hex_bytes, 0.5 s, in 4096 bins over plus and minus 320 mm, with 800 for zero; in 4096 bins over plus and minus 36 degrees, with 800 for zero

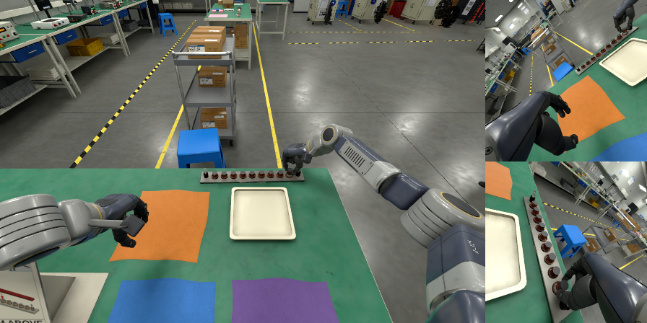R 181 570 564, -1 100 0, -71 -1 71, 7, tips 15 31 125, 16 61 126, 7 45 63, -10 43 56, -22 41 51. L -240 437 241, 0 100 0, 0 0 -100, 42, tips 15 -18 125, 23 -75 125, 6 -75 125, -10 -40 66, -21 -39 60. Base. Head 0 43. Camera 610, 0 68 73, 100 0 0

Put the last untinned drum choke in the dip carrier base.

7FE80282B800800800FFF80E7FF7FF800800800800800800800800800800800800800800800800800800910800800800800800800800800800800800800800800800800800800800800
